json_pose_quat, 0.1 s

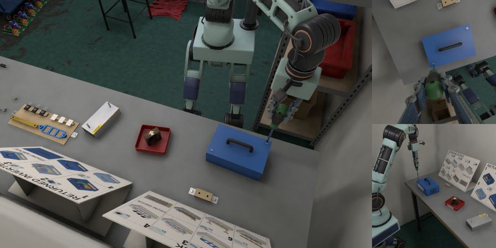R 520 227 250, 0 0 -100, -27 -96 0, 30. Base. Camera 976 63 875, -52 -14 -84, -18 98 -5
{"arm": {"position": [0.520, 0.227, 0.250], "rotation": [0.002, -0.991, 0.136, 0.000], "gripper": 0.030}, "base": [0.000, 0.000, 0.000]}

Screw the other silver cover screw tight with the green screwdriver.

{"arm": {"position": [0.520, 0.228, 0.243], "rotation": [0.002, -0.984, 0.179, 0.000], "gripper": 0.000}}
